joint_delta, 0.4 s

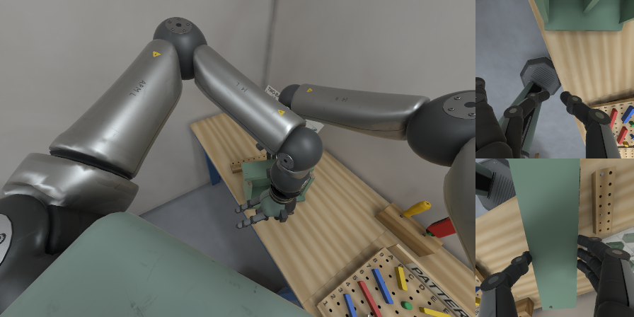R joints 101 -9 -119 65 -66 22 132, 574 73 223, 1 1 -100, 82 57 1, 68, tips 0 -45 145, 23 41 146, 0 41 146, -23 41 146. L joints 105 13 -107 126 -71 4 -38, 354 27 248, 0 1 -100, 50 -86 -1, 16, tips 0 18 145, 23 -103 129, 0 -16 147, -23 -102 129. Torso joints 854. Base. Camera 126 34 776, 57 27 -77, 43 -90 0

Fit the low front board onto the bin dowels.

R497488474464516522488485t500542487i500475496m500475496r500475496 L500500501501500500501499t500500500i500500501m500500500r500501500 B500500500
